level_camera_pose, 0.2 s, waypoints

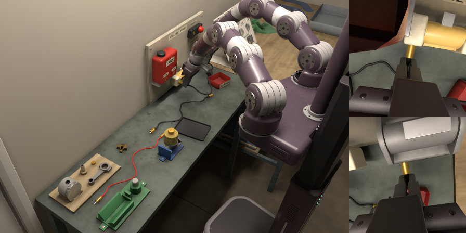R 200 849 1491, -21 97 13, 54 0 84, 8. L 81 878 1307, -24 96 15, 55 0 83, 9. Base. Camera 959, 2 64 77, 100 -3 0
R550712623479597513554500584008 L520720577476596515555500583009 B500500500

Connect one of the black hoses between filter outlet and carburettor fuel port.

R550713623476596516554500584000 L519720577474595517555500584000 B501500501
